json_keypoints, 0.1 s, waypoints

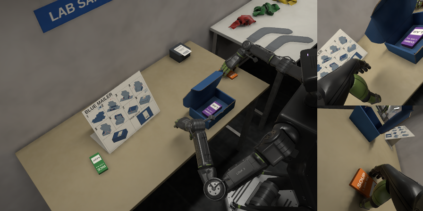R 599 -381 866, 24 -4 -97, 21 98 1, 81, tips 15 -1 124, 21 95 125, 4 95 125, -12 95 121, -28 96 107. L 479 264 968, 5 -1 -100, -94 34 -5, 82, tips 15 2 125, 21 -95 126, 4 -95 125, -12 -95 122, -28 -96 106. Base. Camera -39 952 2186, 47 -45 -76, -75 -66 -7
{"right": {"points": [570.1, -375.3, 982.6, 588.3, -430.0, 865.9, 609.2, -331.1, 866.5], "thumb": [15.0, -1.1, 124.5], "index": [21.3, 95.3, 125.5], "middle": [4.2, 94.7, 125.3], "ring": [-12.4, 95.3, 121.4], "little": [-27.5, 96.0, 106.6]}, "left": {"points": [473.8, 265.6, 1088.0, 431.7, 281.6, 965.7, 527.0, 246.5, 970.6], "thumb": [15.3, 1.7, 124.5], "index": [20.9, -95.3, 125.8], "middle": [4.0, -94.5, 125.4], "ring": [-12.4, -95.1, 121.7], "little": [-27.8, -96.3, 106.5]}, "base": [0.0, 0.0, 0.000]}

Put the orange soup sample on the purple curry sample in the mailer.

{"right": {"points": [570.5, -375.4, 983.1, 587.5, -430.5, 866.3, 610.1, -331.5, 867.0], "thumb": [15.0, -2.0, 124.5], "index": [21.3, 95.8, 125.3], "middle": [4.2, 94.8, 125.3], "ring": [-12.4, 95.7, 121.2], "little": [-27.3, 95.5, 107.1]}, "left": {"points": [474.0, 265.3, 1088.4, 431.4, 281.1, 966.2, 527.5, 246.6, 971.0], "thumb": [15.3, 1.6, 124.5], "index": [20.9, -95.6, 125.6], "middle": [4.0, -94.7, 125.4], "ring": [-12.4, -95.3, 121.7], "little": [-27.8, -96.4, 106.6]}, "base": [0.0, 0.2, 0.000]}
